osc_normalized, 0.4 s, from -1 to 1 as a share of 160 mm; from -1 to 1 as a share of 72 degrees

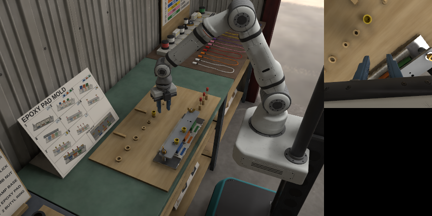R 522 130 116, -1 0 -100, -67 -74 1, 35. Base. Camera 96 1123 986, 31 -71 -63, -92 -40 0

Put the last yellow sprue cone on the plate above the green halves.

[0.378, -0.191, -0.177, 0.003, 0.004, -0.007, 0.36, 0.000, 0.000, 0.000]
